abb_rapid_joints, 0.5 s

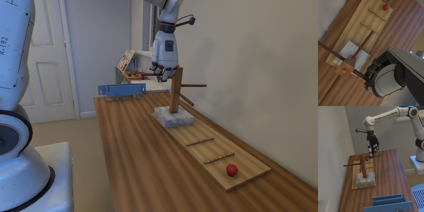R joints -16 12 84 -142 -99 -37, 592 224 258, 8 70 -71, -11 -70 -70, 9, tips 21 51 176, 34 80 178, 9 81 178, -14 61 79, -31 59 72. Torso joints 373. Base. Camera 230 -439 404, 44 81 -38, 89 -45 6
MoveAbsJ [-15.6,11.8,83.8,-142.1,-99.1,-37.2], vmax, fine, tool0;
g_MoveTo 8.6;
Set_thumb [21.4,50.5,176.4];
Set_index [33.7,80.2,177.6];
Set_middle [8.9,80.6,177.7];
Set_ring [-14.5,61.2,79.1];
Set_little [-31.2,59.3,71.8];
Set_torso [372.6];
Set_base [0.0,0.0,0.0];

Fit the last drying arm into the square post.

MoveAbsJ [-15.5,11.9,83.9,-143.2,-97.4,-38.2], vmax, fine, tool0;
g_MoveTo 0.0;
Set_thumb [21.8,58.5,174.2];
Set_index [32.3,75.9,176.2];
Set_middle [8.5,77.5,176.8];
Set_ring [-14.8,61.7,78.7];
Set_little [-30.5,59.3,71.8];
Set_base [-0.1,0.0,0.0];
